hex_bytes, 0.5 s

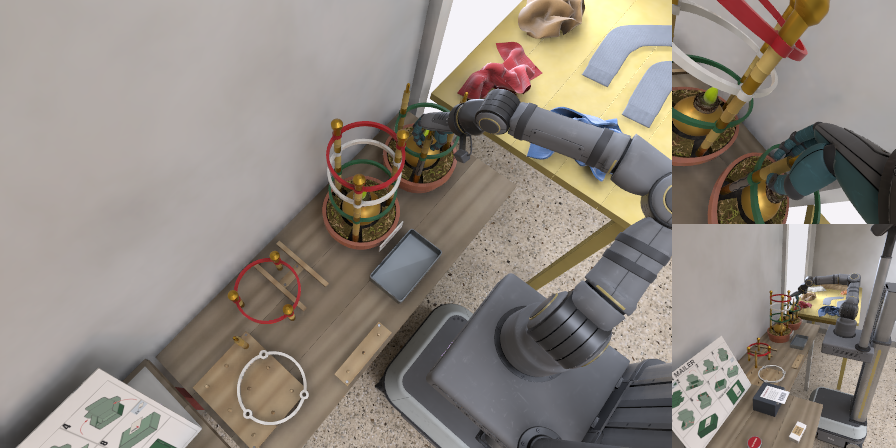R 191 874 559, 1 100 0, -78 0 63, 18, tips 13 25 104, 20 57 105, 5 56 105. Base. Camera 1106, -1 92 39, 100 2 0

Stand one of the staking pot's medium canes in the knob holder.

800800800800800800E7B80282A8058007B58037FF7B2807800800800
